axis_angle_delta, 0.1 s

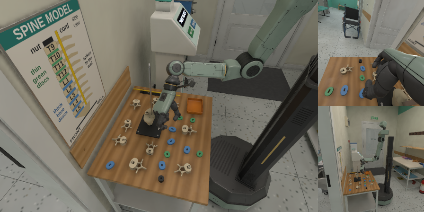R 346 427 174, -34 5 -94, 16 99 0, 29, tips 22 23 129, 22 90 131, 8 53 90, -14 48 80. Base. Camera 78 884 825, 42 -57 -71, -81 -59 -1

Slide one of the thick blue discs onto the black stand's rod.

position: -2.1 -1.1 -2.6; rotation: 0.04 0.33 0.94 9.0; gripper: 3.0; thumb: 0.0 0.0 0.0; index: 0.0 0.0 -0.1; middle: 0.0 0.0 0.1; ring: 0.0 0.1 0.0
